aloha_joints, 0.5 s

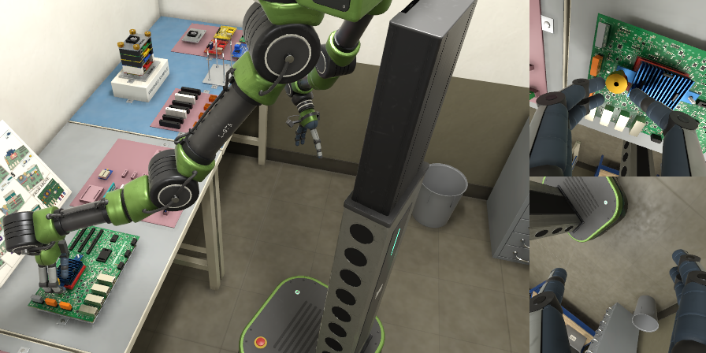R joints 35 19 32 -4 -109 -6, 290 -379 800, -25 18 -95, 83 -46 -31, 126, tips 0 -75 146, 12 74 147, -12 74 147. L joints 46 29 50 29 -90 74, 471 577 940, -11 12 -99, 52 -84 -16, 30, tips 0 23 145, 12 -23 146, -12 -24 146. Torso joints 835. Base. Camera -330 883 2000, 39 -60 -70, -83 -56 2
[0.796, 0.512, 0.878, 0.509, -1.563, 1.296, 0.24, 0.000, 0.023, 0.145, 0.012, -0.023, 0.146, -0.012, -0.024, 0.146, 0.613, 0.334, 0.554, -0.065, -1.902, -0.098, 1.00, 0.000, -0.075, 0.146, 0.012, 0.074, 0.147, -0.012, 0.074, 0.147, 0.835, 0.000, 0.000, 0.000]

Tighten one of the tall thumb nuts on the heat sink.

[0.775, 0.401, 1.071, 0.335, -1.044, 2.444, 0.25, 0.000, 0.025, 0.145, 0.012, -0.023, 0.146, -0.012, -0.023, 0.146, 0.618, 0.327, 0.567, -0.068, -1.907, -0.104, 1.00, 0.000, -0.075, 0.146, 0.012, 0.074, 0.147, -0.012, 0.074, 0.147, 0.834, 0.001, 0.001, -0.002]
